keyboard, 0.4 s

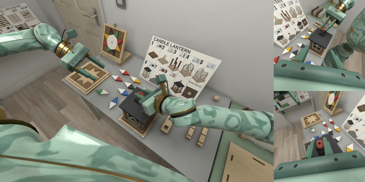R 16 395 272, -53 53 66, 78 0 62, 25. L -165 337 345, 78 58 -23, -28 1 -96, 66. Base. Head 21 54. Camera 1446, 0 81 59, 100 0 0

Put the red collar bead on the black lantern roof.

R> f9 x24
